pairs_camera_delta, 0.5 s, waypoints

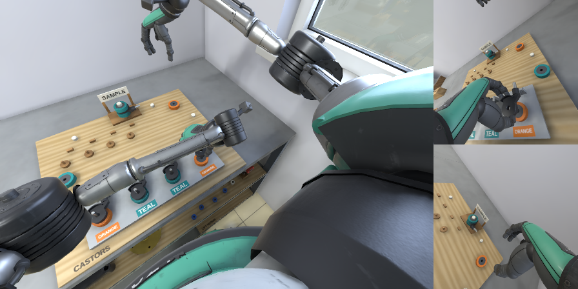R -186 -300 560, -5 58 81, -87 -43 25, 62, tips 15 8 124, 24 85 125, 6 85 126, -10 40 66, -22 39 60. L -55 13 550, -5 57 82, 80 52 -31, 42, tips 15 -18 124, 24 -74 125, 6 -74 125, -10 -42 56, -22 -41 51. Base. Camera 555, 5 -58 -81

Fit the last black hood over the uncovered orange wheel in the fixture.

R: position x=+0 y=+1 z=+0 grip=-1 thumb thumb_x=+0 thumb_y=+0 thumb_z=+0 index index_x=+0 index_y=+0 index_z=+0 middle middle_x=+0 middle_y=+0 middle_z=+0 ring ring_x=+0 ring_y=+1 ring_z=+0 little little_x=+0 little_y=+0 little_z=+0 | L: position x=-2 y=+17 z=+25 rotation rx=-0.1 ry=-0.1 rz=-0.5 grip=-14 thumb thumb_x=+0 thumb_y=-18 thumb_z=-4 index index_x=-1 index_y=+9 index_z=-1 middle middle_x=+1 middle_y=+8 middle_z=-2 ring ring_x=+0 ring_y=+0 ring_z=+0 little little_x=+0 little_y=+0 little_z=+0 | base forward=+0 left=+0 turn_left=+0.0
